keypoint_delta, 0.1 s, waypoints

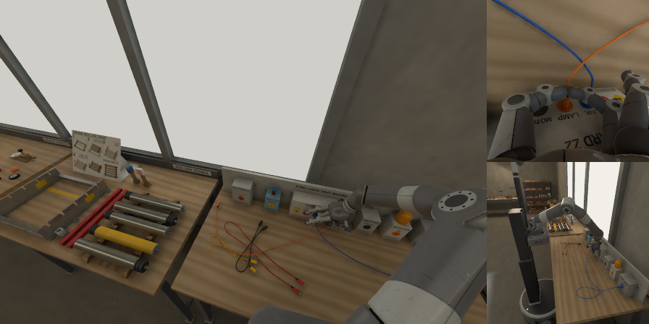R 427 844 517, -27 96 11, -94 -29 18, 0, tips 0 -13 158, 30 103 172, 0 10 160, -30 102 173. Base. Camera 899, 0 64 77, 100 0 0

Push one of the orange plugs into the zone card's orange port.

R501500502507503499489497502t500493499i500513491m500508500r500515490 B500500500
